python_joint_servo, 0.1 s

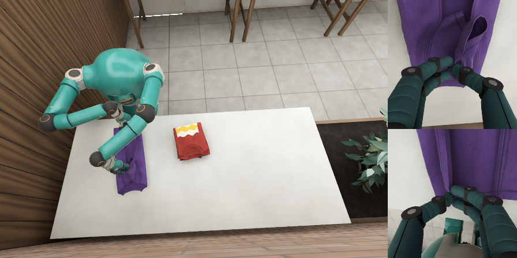R joints 123 40 -79 128 91 -72 -159, 312 53 844, -2 21 -98, 7 -97 -21, 0, tips 0 -6 143, 12 6 145, -12 6 145. L joints 132 32 -96 57 106 -92 -30, 615 53 887, -2 17 -98, -18 97 17, 0, tips 0 6 143, 12 -7 146, -12 -6 145. Torso joints 358. Base. Camera 899 471 1963, -43 -2 -90, 4 100 -4
right.servo_j([2.140, 0.702, -1.386, 2.231, 1.590, -1.250, -2.777])
right.gripper.move(0.000)
right.move_thumb(0.000, -0.006, 0.143)
right.move_index(0.012, 0.006, 0.145)
right.move_middle(-0.012, 0.006, 0.145)
left.servo_j([2.296, 0.560, -1.667, 0.993, 1.856, -1.612, -0.516])
left.gripper.move(0.000)
left.move_thumb(0.000, 0.006, 0.143)
left.move_index(0.012, -0.007, 0.146)
left.move_middle(-0.012, -0.006, 0.145)
torso.move(0.358)
base.move(0.000, 0.000, 0.000)

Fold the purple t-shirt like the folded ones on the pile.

right.servo_j([2.120, 0.728, -1.388, 2.253, 1.567, -1.233, -2.782])
right.move_thumb(0.000, 0.001, 0.140)
right.move_index(0.012, 0.000, 0.143)
right.move_middle(-0.012, 0.000, 0.142)
left.servo_j([2.280, 0.497, -1.674, 0.920, 1.845, -1.625, -0.529])
left.gripper.move(0.001)
left.move_thumb(0.000, -0.001, 0.140)
left.move_index(0.012, 0.000, 0.143)
left.move_middle(-0.012, 0.001, 0.142)
